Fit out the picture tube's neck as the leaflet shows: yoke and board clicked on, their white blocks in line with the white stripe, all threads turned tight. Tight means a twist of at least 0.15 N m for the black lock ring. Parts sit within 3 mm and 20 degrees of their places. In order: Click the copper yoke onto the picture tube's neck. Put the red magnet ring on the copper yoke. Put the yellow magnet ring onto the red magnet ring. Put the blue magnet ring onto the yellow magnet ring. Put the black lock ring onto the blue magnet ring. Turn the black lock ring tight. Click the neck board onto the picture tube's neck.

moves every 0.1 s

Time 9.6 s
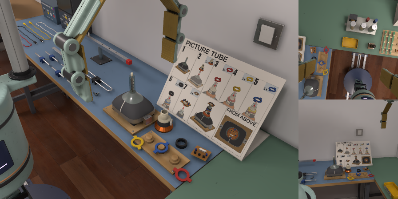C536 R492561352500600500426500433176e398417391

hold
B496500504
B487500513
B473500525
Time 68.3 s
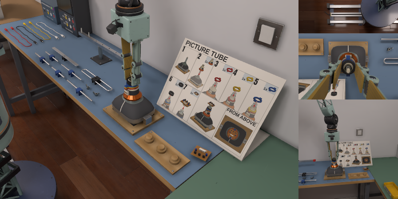C536 R484630465500600500451500587040e423444458

R500500500500526500509
hold
hold
hold
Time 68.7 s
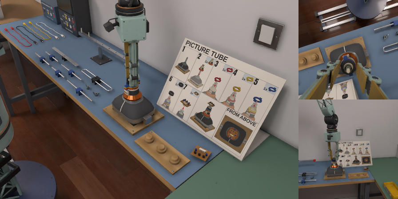C536 R484630465500600500473500596049e423444458

hold
R500500500500483500500
R500500500500467500500
R500500500500461500500
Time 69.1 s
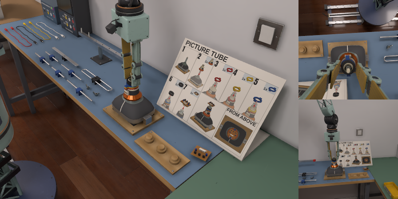C536 R484630465500600500443500582049e423444458

R500500500500461500500
R500500500500461500500
R500500500500461500500
R500500500500461500500
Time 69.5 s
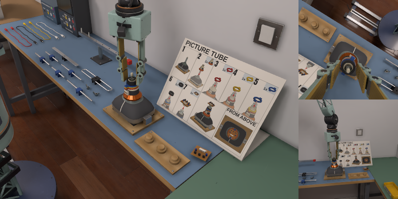C536 R484630465500600500406500535049e423444458

R500500500500461500500
R500500500500461500500
R500500500500462500500
R500500500500461500500
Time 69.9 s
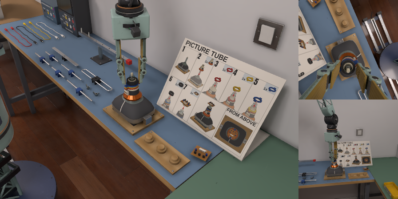C536 R484630465500600500403500476049e423444458

R500500500499461500500
R500500500499462500500
R500500500500461500500
R500500500500461500500
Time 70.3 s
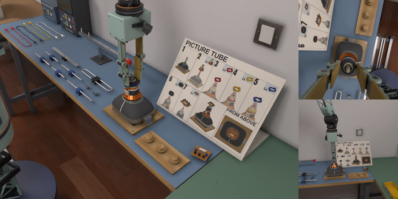C536 R484630465500600500433500425049e423444459

R500500500500461500500
R500500500500461500500
R500500500500461500500
R500500500500462500500
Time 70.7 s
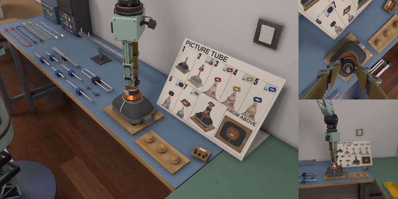C536 R484630465500600500487500401049e423444459

R500500500500461500500
R500500500500461500500
R500500500500461500500
R500500500499461500500
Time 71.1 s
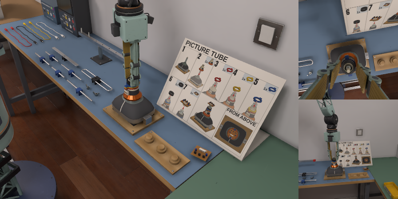C536 R484630465500600500546500411049e423444458

R500500500499462500500
R500500500500461500500
R500500500500461500500
R500500500500461500500
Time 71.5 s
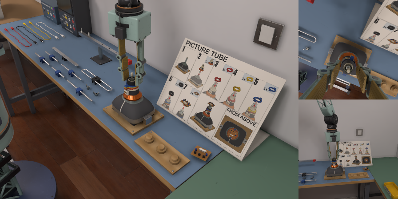C536 R484630465501600500588500452049e423444459

R500500500500462500500
R500500499500461500500
R500500500500461500500
R500500500499461500500
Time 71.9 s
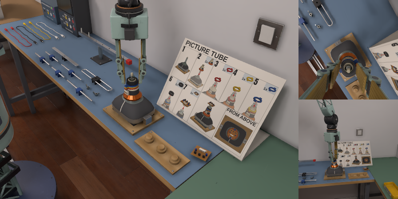C536 R484630465500600500599500511049e423444458

R500500500499461500500
R500500501500461500500
R501500500500462500500
R500500500500462500500
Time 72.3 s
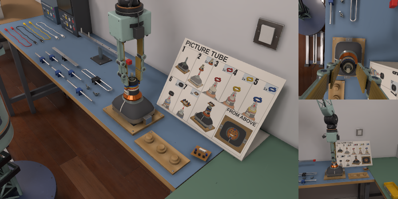C536 R484630465501600500576500565049e423444459

R500500500500461500500
R500500500500461500500
R500500500500461500500
R500500500500463500500
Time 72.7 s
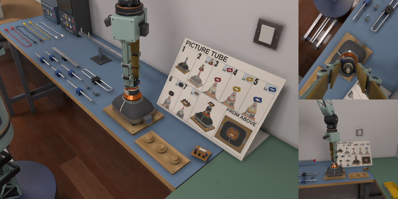C536 R484630465500600500526500597049e423444459

R500499500500476500500
hold
R500500500
hold
R500500500500500500482
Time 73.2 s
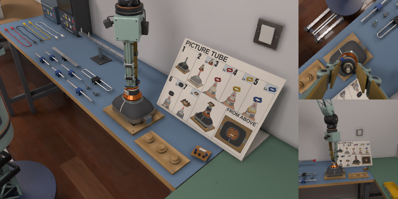C536 R484630465500600500512500599049e423444459

R500500500
hold
hold
hold
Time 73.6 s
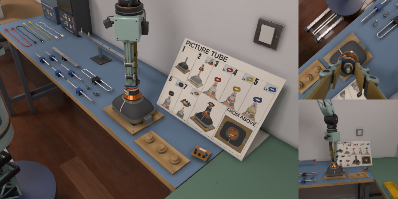C536 R484630465500600500512500599040e423444459

hold
R500500500500502500500
R500500500500515500500
R500500500500531500500
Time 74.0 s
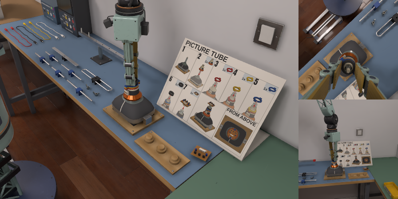C536 R484630465501600500522500598040e423444459

R500500500500538500500
R500500500500539500500
R500500500500539500500
R500500500500539500500
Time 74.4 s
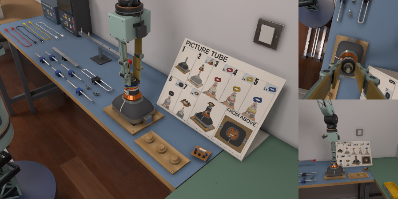C536 R484630465500600500573500569040e423444459

R500500500500539500500
R500500500500538500500
R500500500500538500500
R500500500500539500500
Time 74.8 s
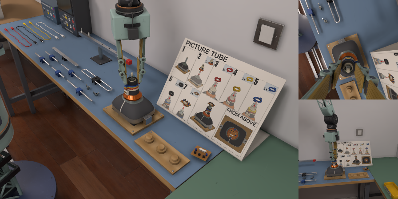C536 R484630465500600499599500516040e423444459

R500500500500539500500
R500500500500539500500
R500500500500539500500
R500500500500539499500
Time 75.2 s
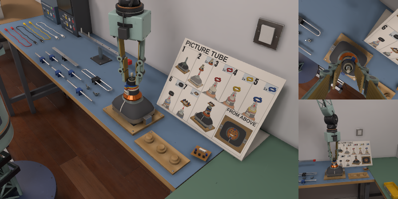C536 R484630465500600499590500457040e423444459

R500500500500539499500
R500500500500539499500
R500500500500538499500
R500500500500539499500
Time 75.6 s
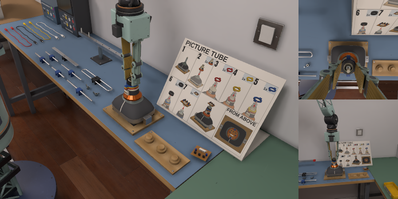C536 R484630465500600500550500413040e423444459

R500500500500539499500
R500500500500539500500
R500500500500539500500
R500500500500538500500
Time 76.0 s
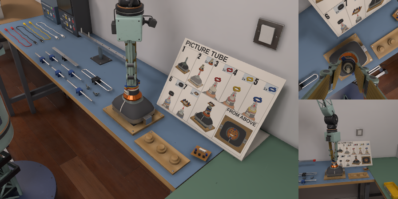C536 R484630465500600500492500400040e423444459

R500500500500538500500
R500500500500539500500
R500500500500539500500
R500500500500539499500
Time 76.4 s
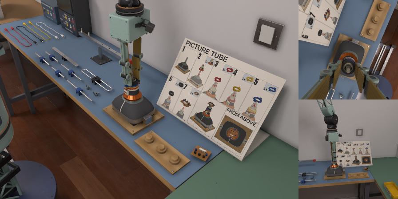C536 R484630465500600500437500422040e424444459

R500500500500539499500
R500500500500539500500
R500500500501539500500
R500500500500539500500
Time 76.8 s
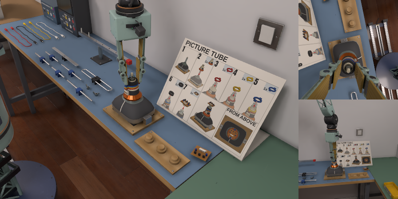C536 R484630465500600500404500472040e423444459

R500500500500539500500
R500500500500538499500
R500500500500538499500
R500500500500539499500
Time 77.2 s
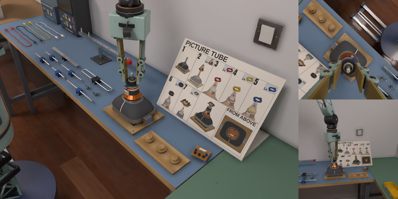C536 R484630465500600500405500530040e424445459

R500500500500539499500
R500500500500539499500
R500500500500539499500
R500500500500539499500
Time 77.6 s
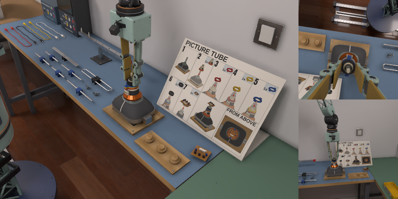C536 R484630465500600500439500579040e424445459

R500500500500538499510
R500500500500525499509
R500500500500510499500
hold
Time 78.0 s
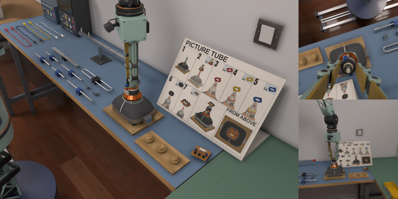C536 R484630465500600500473500596050e424444459

hold
hold
hold
hold
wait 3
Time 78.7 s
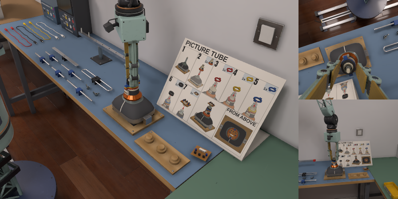C536 R484630465501600500473500596049e423444459

R500500500500482500500
R500500500500465500500
R500500500500460500500
R500500500499460500500
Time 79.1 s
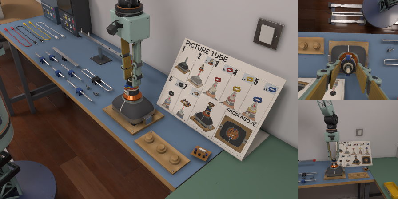C536 R484630465501600500436500577049e423444459

R500500500499459500500
R500500500500459501500
R500500499500460501500
R500500500500460500500
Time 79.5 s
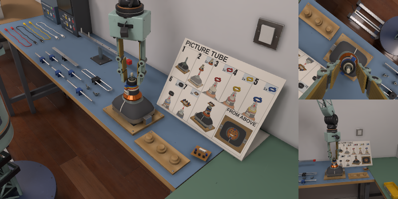C536 R484630464500600500403500525049e424445459

R500500500500460500500
R500500500500460500500
R500500500500460500500
R500500500500460500500
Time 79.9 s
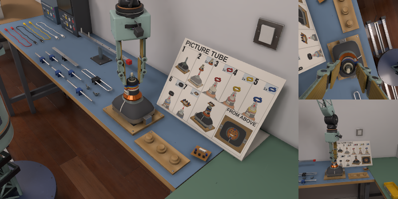C536 R484630465500600500407500464049e424444459

R500500500500460500500
R500500500500465500500
R500500500500480500500
hold
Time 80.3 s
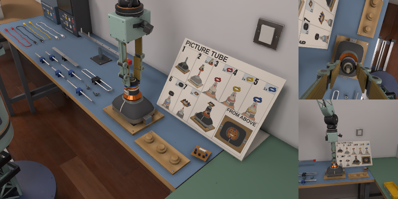C536 R484630465500600500434500425049e424444459

hold
hold
R500500500500500500482
hold
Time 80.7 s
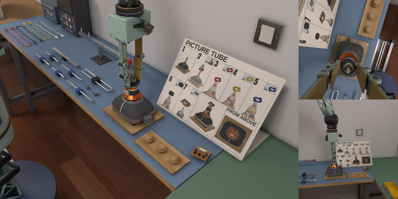C536 R484630465500600500435500424049e424445459

hold
hold
hold
hold
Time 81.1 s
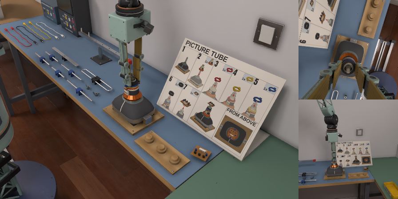C536 R484630465500600500435500424040e424445459

R500500500500506500500
R500500500500521500500
R500500500500534500500
R500500500500540500500
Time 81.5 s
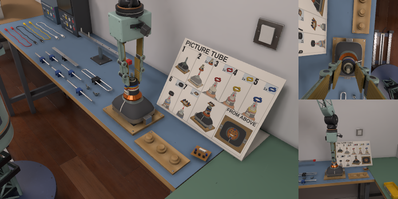C536 R484630465500600500415500447040e424445459

R500500500500541500500
R500500500500540500500
R500500500500540500500
R500500500500541500500
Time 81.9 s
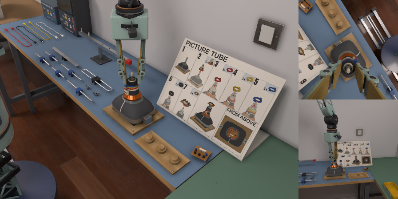C536 R484630465500600500400500506040e424445459

R500500500500540500500
R500500500500540500500
R500500500500541500500
R500500500500541500500
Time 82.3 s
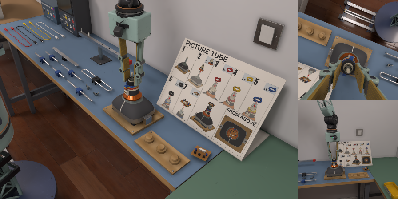C536 R484630465500600500422500563041e424445459

R500500500500529500500
R500500500500513499500
hold
R500500500500503500500
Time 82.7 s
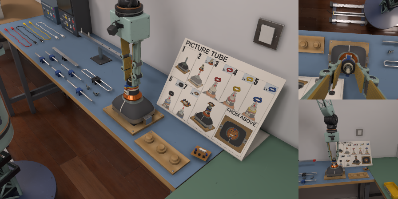C536 R484630465501600500440500580040e423444459

hold
R500500500500502500516
hold
R500500500500502500500
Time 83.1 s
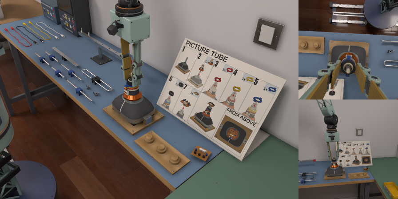C536 R484630465501600500440500580053e424444459

hold
hold
hold
R500490500
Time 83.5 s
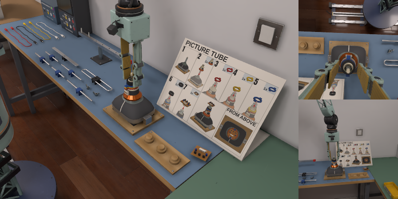C536 R484630465500600500441500581056e424445459

R501479499500499500500
R503465497500497500500
R508460493500496500514
R515470485500495501500
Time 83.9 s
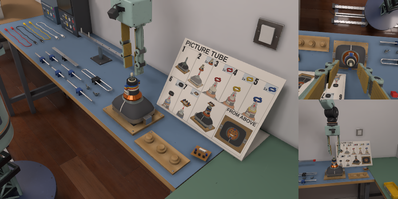C536 R487615462501600500438501578056e414438457

R524489477500495501500
R533509471500496501500
R537519466500495500500
R539526464500495499500
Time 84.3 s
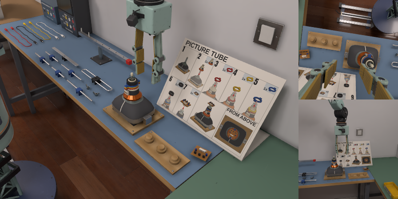C536 R501619449499600501432499573070e422443450

R538529464499495499500
R537530465499495499500
R538531466499495498500
R537531465498495498500
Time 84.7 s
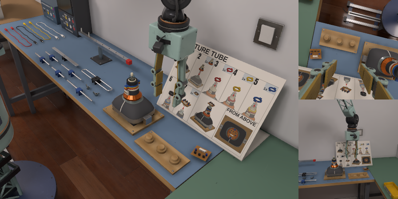C536 R518632434498600501426498568070e439457441

R537530465498495497500
R538531466499495497500
R537530466499495497500
R535530468499495498500
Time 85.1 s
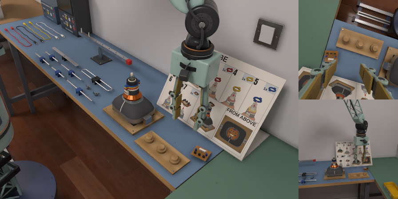C536 R534645420498600501421498562070e452473432

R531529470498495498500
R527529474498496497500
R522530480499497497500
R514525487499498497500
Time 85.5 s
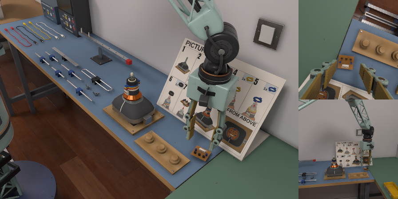C536 R545657410498600501418498557070e462488425

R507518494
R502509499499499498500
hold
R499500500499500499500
